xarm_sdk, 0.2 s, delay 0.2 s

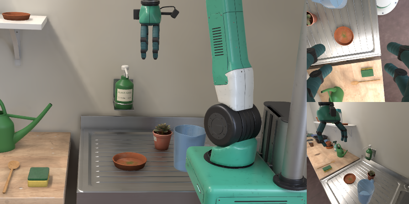R 252 -342 449, -6 -3 -100, 16 99 -4, 91, tips 18 -56 147, 18 51 147, -18 51 147, -18 -51 147. Camera 450 1277 752, -13 -95 -28, -99 12 5
arm.set_servo_cartesian([252.4, -341.8, 448.5, -177.9, -2.9, 170.9])
arm.set_gripper_position(613)
arm.move_thumb(18.4, -55.8, 146.5)
arm.move_index(18.4, 51.2, 146.6)
arm.move_middle(-18.4, 51.2, 146.6)
arm.move_ring(-18.4, -51.2, 146.6)

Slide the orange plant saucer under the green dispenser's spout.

arm.set_servo_cartesian([297.4, -360.6, 355.6, -172.9, -5.4, 156.7])
arm.set_gripper_position(410)
arm.move_thumb(18.4, -42.7, 146.4)
arm.move_index(18.4, 31.8, 146.5)
arm.move_middle(-18.4, 31.8, 146.5)
arm.move_ring(-18.4, -31.8, 146.5)
